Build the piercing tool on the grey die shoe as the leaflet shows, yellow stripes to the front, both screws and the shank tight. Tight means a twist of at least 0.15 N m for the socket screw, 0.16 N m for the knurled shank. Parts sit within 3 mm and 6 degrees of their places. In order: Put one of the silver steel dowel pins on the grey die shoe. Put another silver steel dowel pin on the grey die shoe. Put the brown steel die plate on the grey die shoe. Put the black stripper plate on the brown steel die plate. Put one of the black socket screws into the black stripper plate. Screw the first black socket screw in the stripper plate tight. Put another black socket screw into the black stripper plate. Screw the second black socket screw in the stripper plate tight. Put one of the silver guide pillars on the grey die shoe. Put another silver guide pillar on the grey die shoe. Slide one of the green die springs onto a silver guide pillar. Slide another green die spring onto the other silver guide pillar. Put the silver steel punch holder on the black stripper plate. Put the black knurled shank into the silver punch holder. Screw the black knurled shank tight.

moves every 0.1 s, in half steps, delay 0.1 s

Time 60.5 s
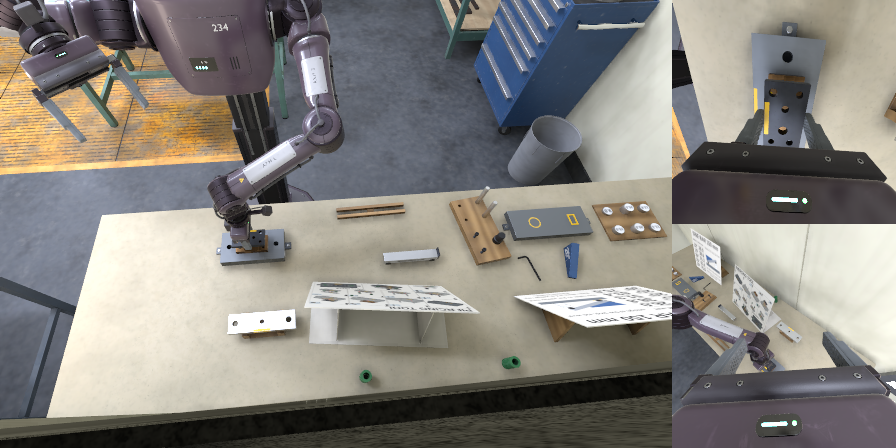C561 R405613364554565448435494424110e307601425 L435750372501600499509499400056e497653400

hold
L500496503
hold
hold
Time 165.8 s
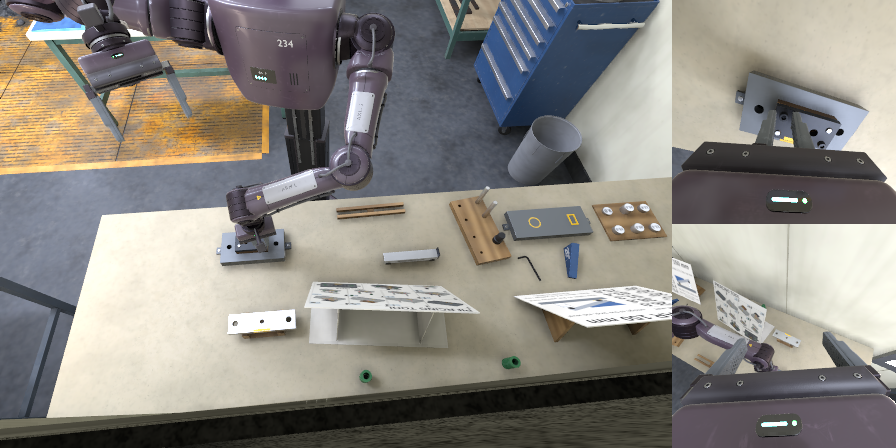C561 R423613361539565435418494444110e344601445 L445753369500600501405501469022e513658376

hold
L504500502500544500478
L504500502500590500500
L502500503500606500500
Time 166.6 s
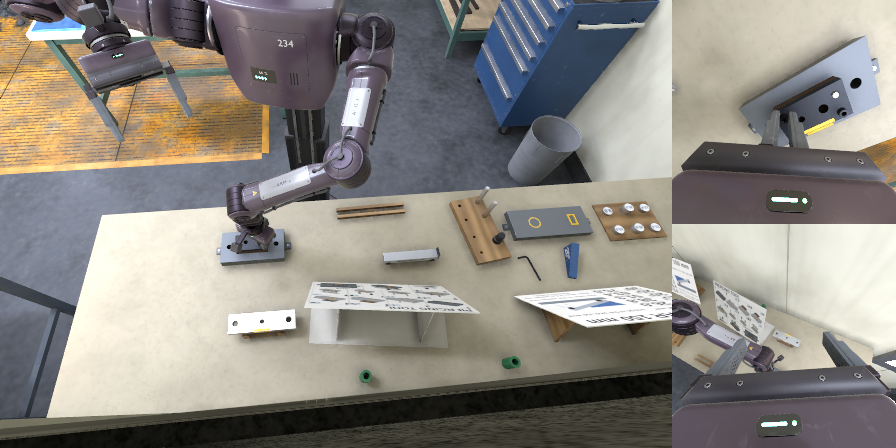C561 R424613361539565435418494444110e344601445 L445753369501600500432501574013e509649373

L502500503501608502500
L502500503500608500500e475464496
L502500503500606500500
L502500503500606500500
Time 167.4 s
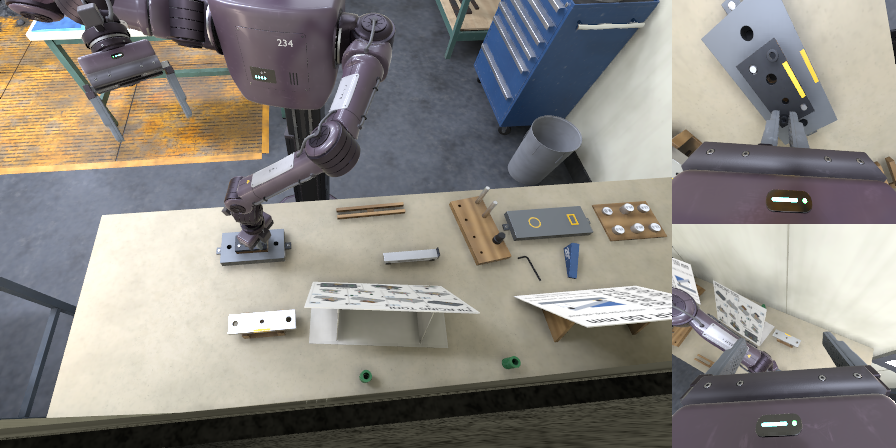C561 R423613361539565435418494444110e344601445 L445753369500600500567500574012e501635371

L503500500500552500500
L503500500500532500500
hold
hold
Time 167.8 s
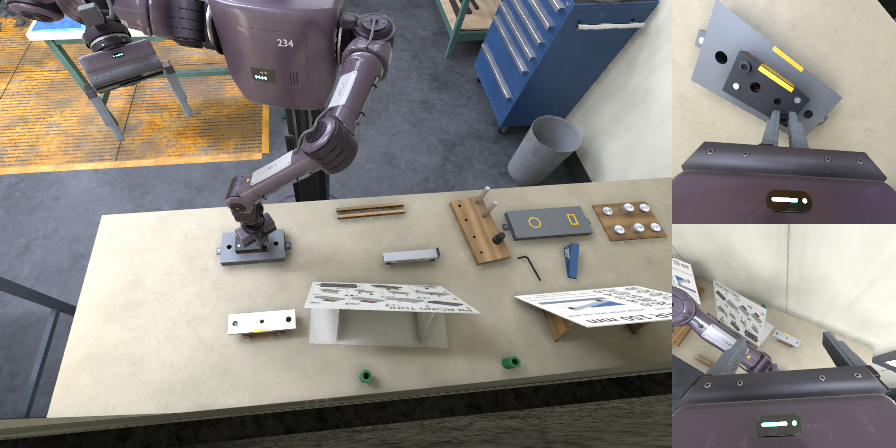C561 R424613361539565435418494444110e344601445 L445753369500600500583500555012e501634371

L501500502500500500510
L501500502500500500507
hold
hold
hold
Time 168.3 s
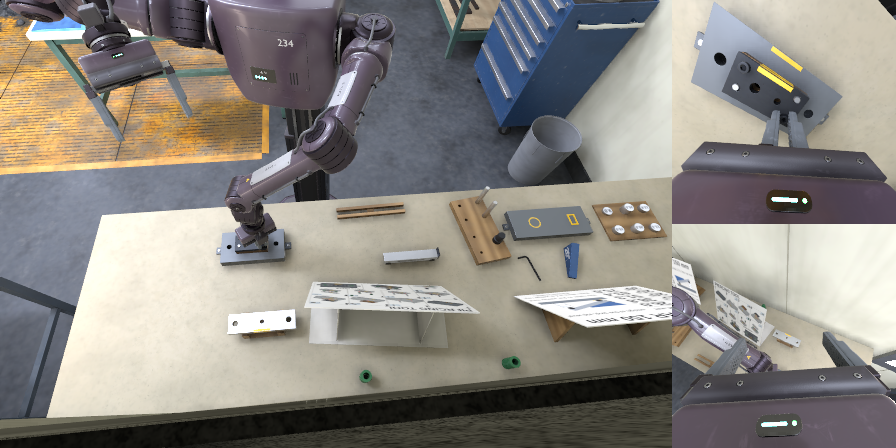C561 R424613361539565435418494444110e344601445 L445753369500600500584500555018e501634371

hold
hold
hold
hold
L501494502498490501504
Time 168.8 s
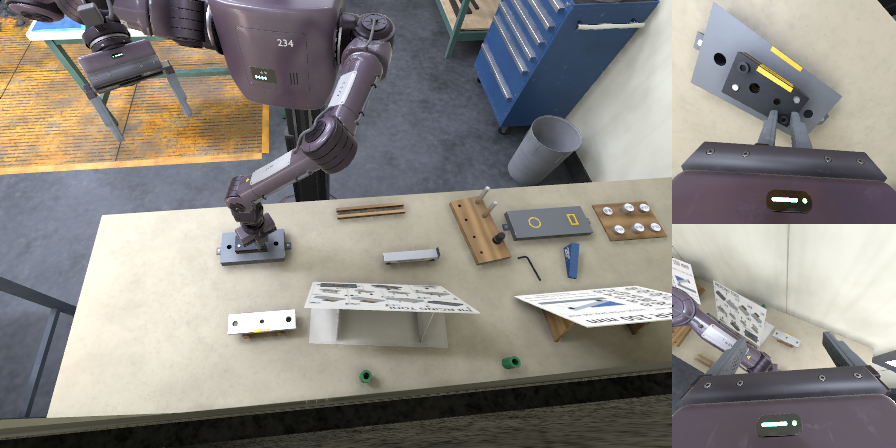C561 R423613361539565435418494444110e344601445 L445753369500600500583500555018e501634372

L501488502498478501500
L503484500500462500500
L501482502500446500500
L495484504500434500500
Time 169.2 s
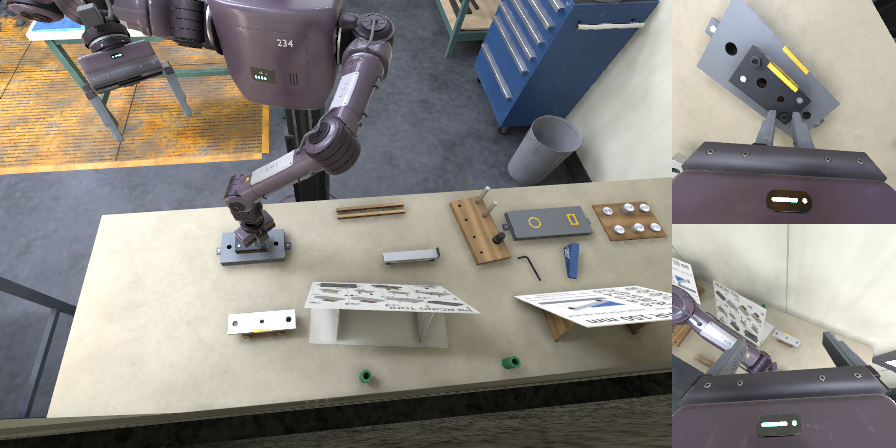C561 R423613361539565435418494444110e344601445 L444750369500600500566500576022e503635371

L489486506500428500500
L483492508498426501500
L479496508498424501500
L479498508500422500500
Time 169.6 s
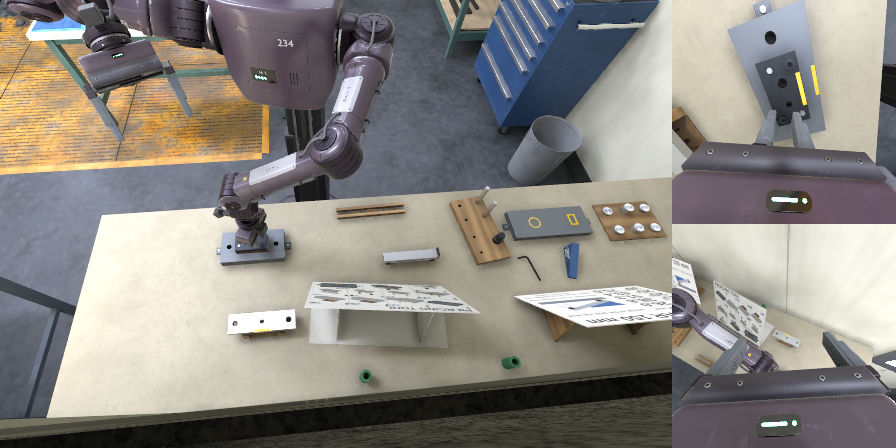C561 R423613361539565435418494444110e344601445 L440748370500600500507500600022e504640372

L479500508500422500500
L479500508498424501500
L480498510498424501500
L480498510500424500500
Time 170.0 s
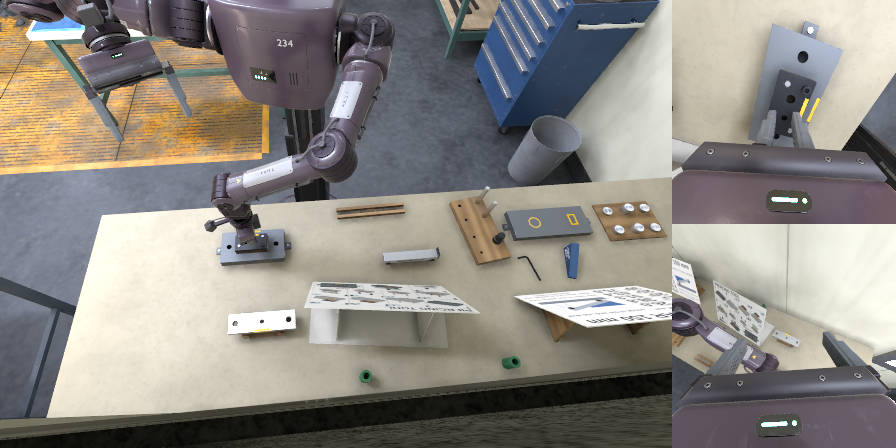C561 R423613361539565435418494444110e344601445 L435749372500600500457500590022e502646374

L479498508500424500500
L479498508500424500500
L480500510500424500500
L480500510498422501500
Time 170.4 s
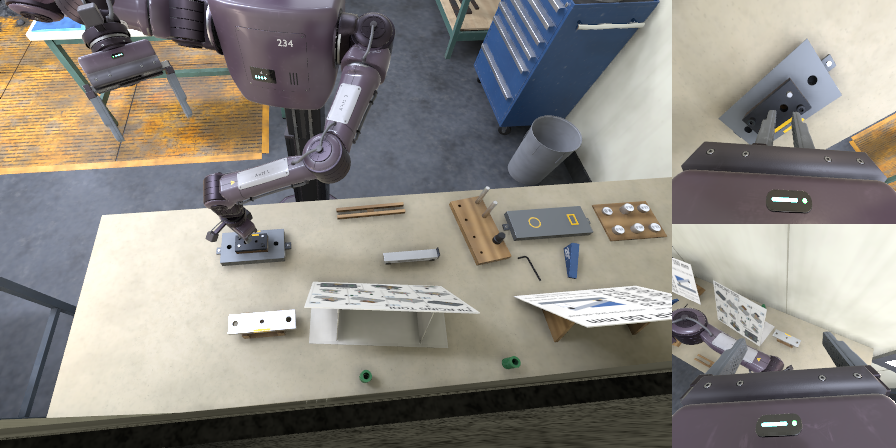C561 R423613361539565435418494444110e344601445 L430749373501600500414500551022e498652377

L482498509498422501500
L482500509500424500500
L485506506500428500500
L491510504500436500500
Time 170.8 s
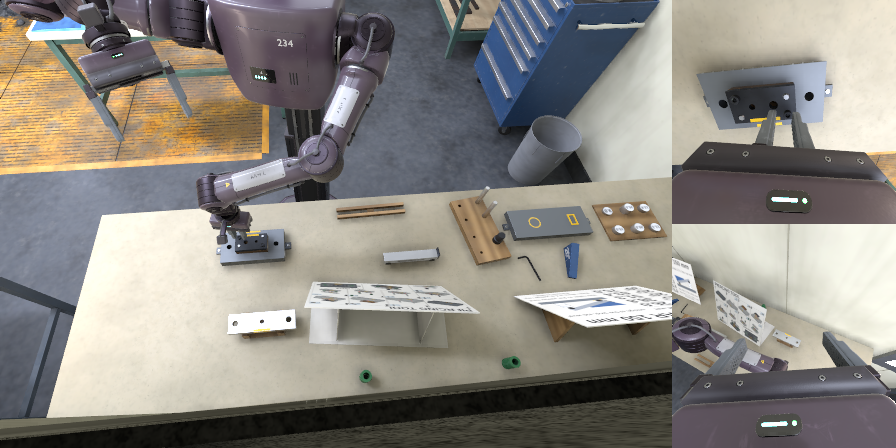C561 R423613361539565435418494444110e344601445 L425750375500600500401500490022e495656381

L498512504500448500500
L502516503500468500500
L501516502498486501500
L503510500497494500500
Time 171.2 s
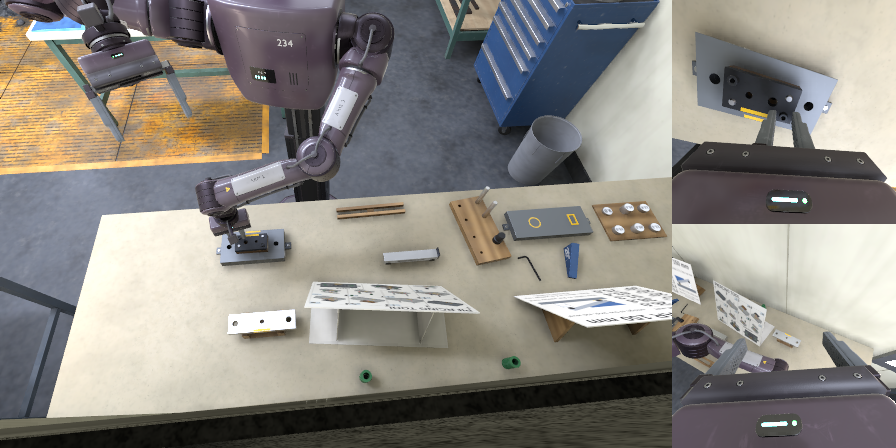C561 R423613361539565435418494444110e344601445 L425753375500600500405500469022e494660383

L502502503500498500500
hold
hold
L502500503500546500478
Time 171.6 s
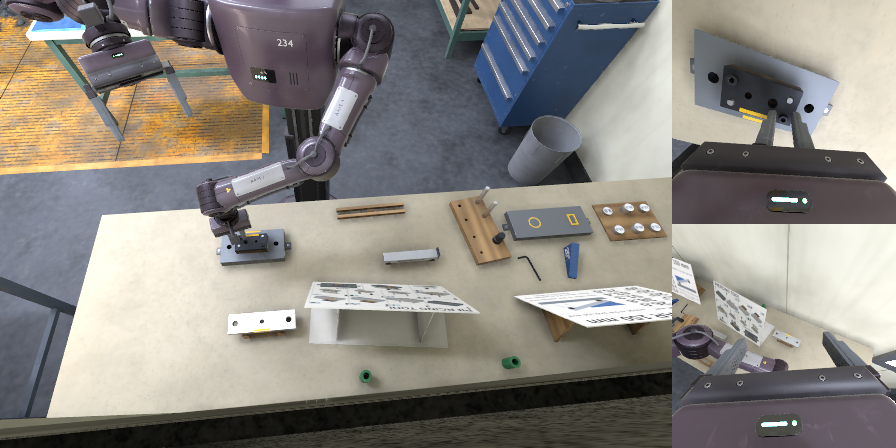C561 R423613361539565435418494444110e344601445 L425753375501600500405501468022e494660383

L502500503500592500500
L501500502500608500500
L502500503500606500500
L505500504500606500500
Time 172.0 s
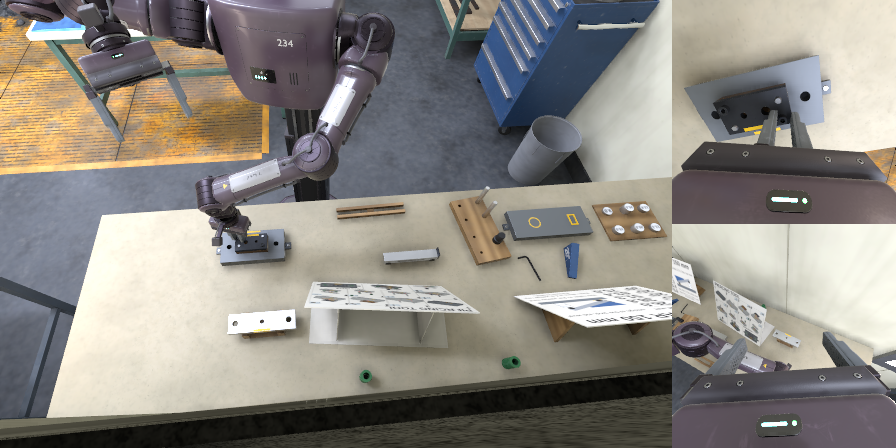C561 R423613361539565435418494444110e344601445 L425753374501600500409501541012e492655381

L502500503500608500500
L501500502500608500500
L503500500500606500500
L504500502500606500500e492484499
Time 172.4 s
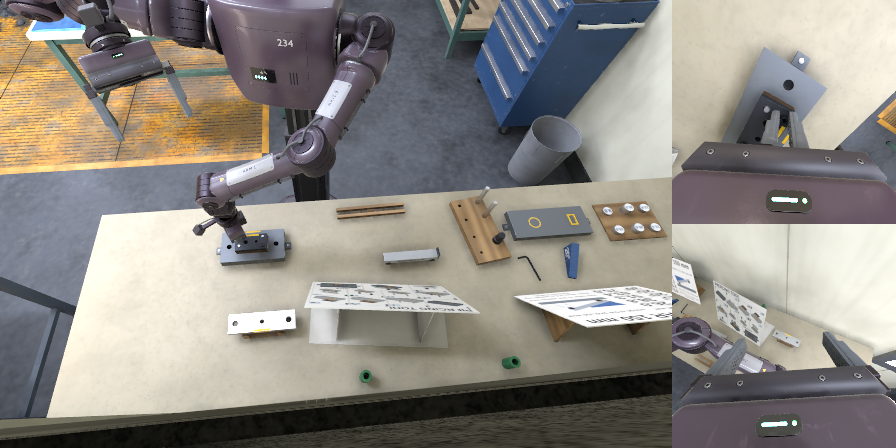C561 R423613361539565435418494444110e344601445 L425753375500600500477500597012e490648380

L506500501500606500500e496496501
L506500501500608500500e497502502
L506500498498604501500e496500501
L503500498498588501500e498500501
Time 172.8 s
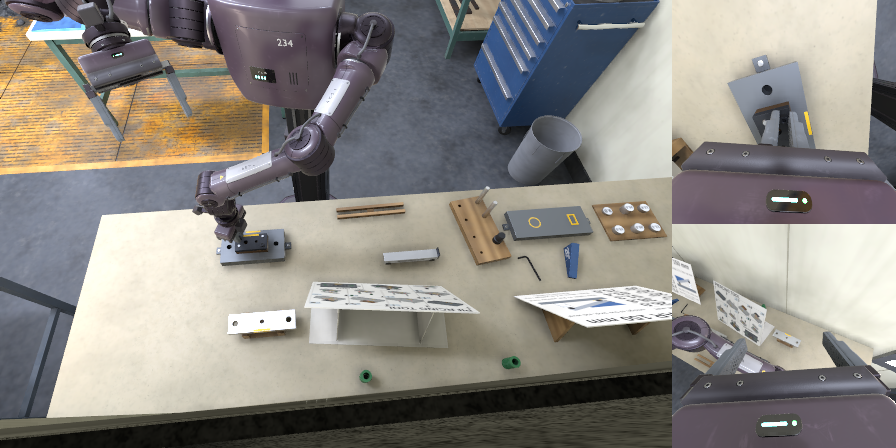C561 R424613361539565435418494444110e344601445 L425753375499600500545500589012e490647380

L503500498500568500500
L502500499500558500500
L502500499498552501500
L502500499498532501500
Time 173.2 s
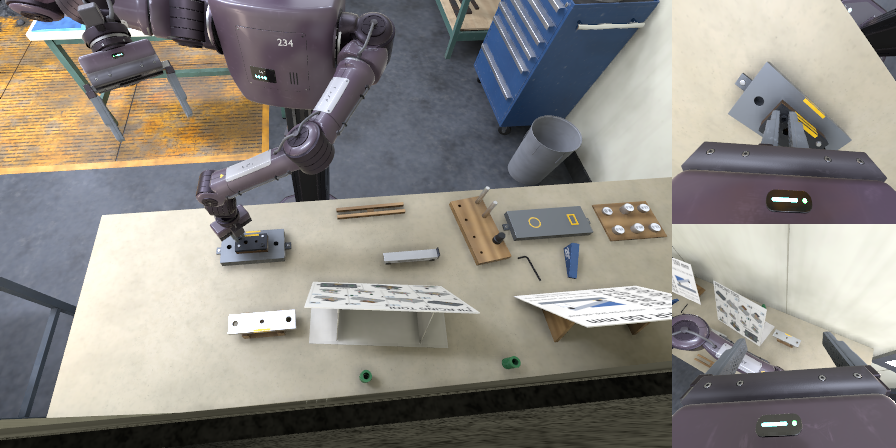C561 R424613361539565435418494444110e344601445 L425753375499600500581500559012e489645379

hold
hold
hold
L503498500500500500500
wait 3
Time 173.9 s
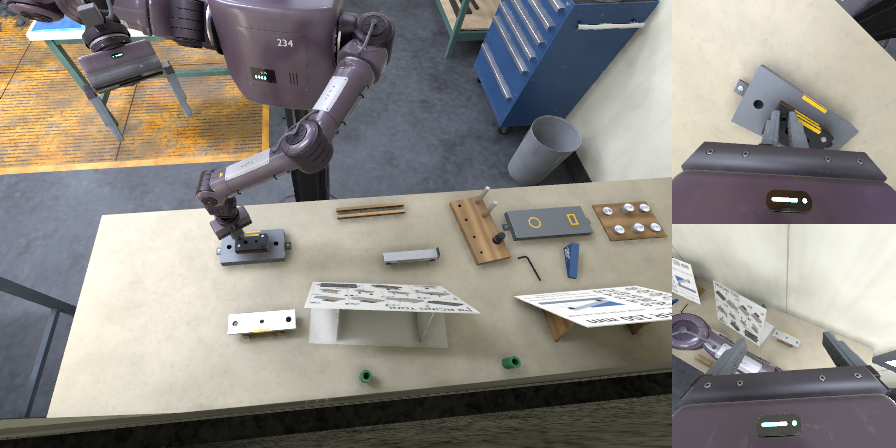C561 R423613361539565435418494444110e344601445 L425753375500600501584500555012e489644379

L504498502
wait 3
L504498502500500500510
L504498502500500500507
hold
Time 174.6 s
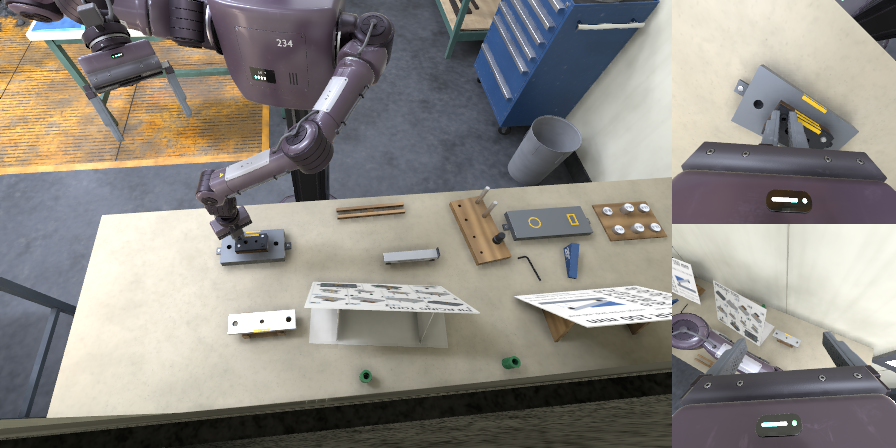C561 R423613361539565435418494444110e344601445 L425753375500600501584500555012e489644379

hold
L501498502
hold
hold
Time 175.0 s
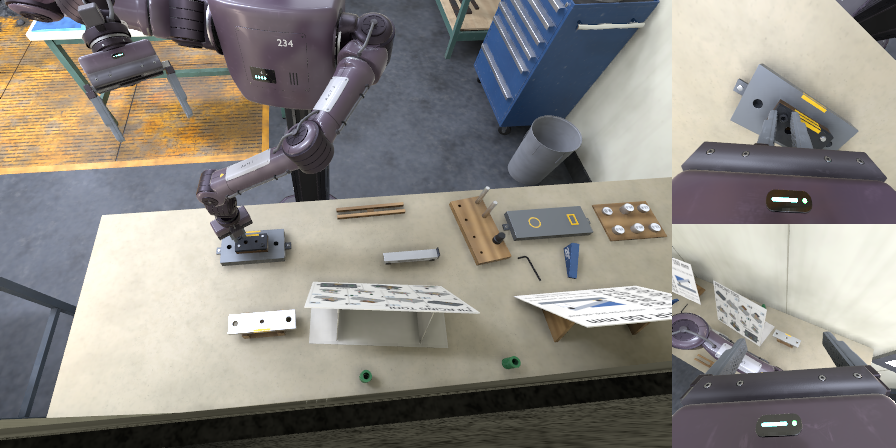C561 R424613361539565435418494444110e344601445 L425753375500600501584500555019e489644379

hold
hold
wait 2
L500484500498498501500
L499470498498494504500
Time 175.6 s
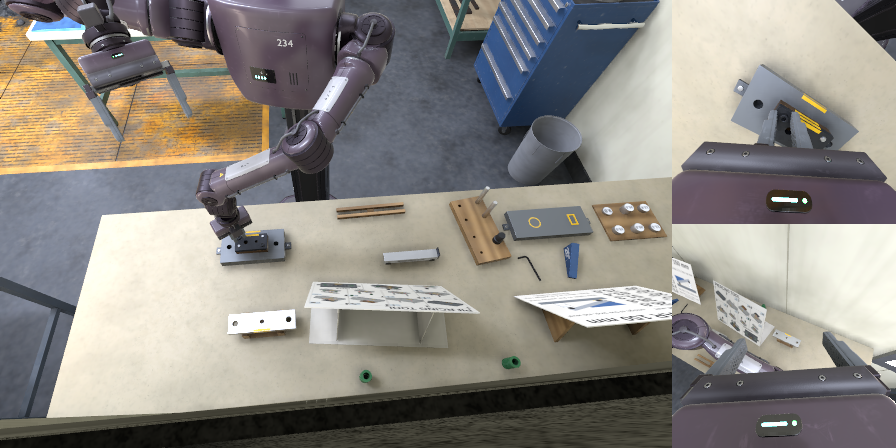C561 R423613361539565435418494444110e344601445 L425752375499600500583500555019e489644379

L499464498495480514500
L497466500495462524500
L496466498495450534500
L493466498497444540500
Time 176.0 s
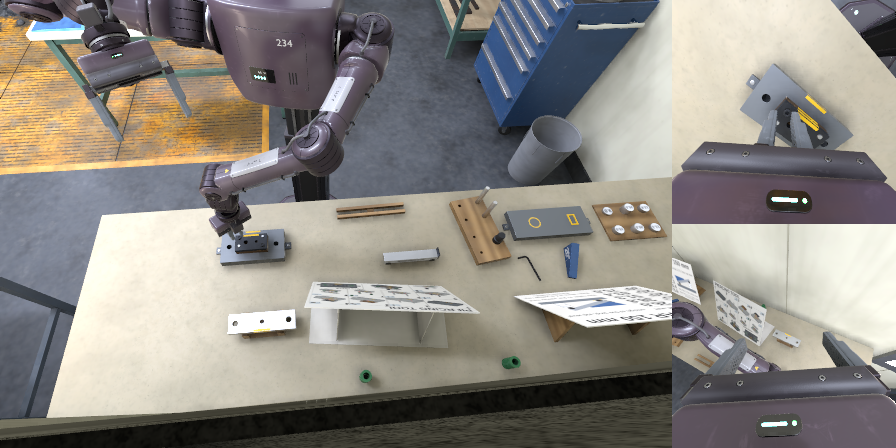C561 R423613361539565435418494444110e344601445 L424745374487599496570512571019e502642373

L493464500502442543500
L493464500506442545500
L492462499512444546500
L492462499515446546500
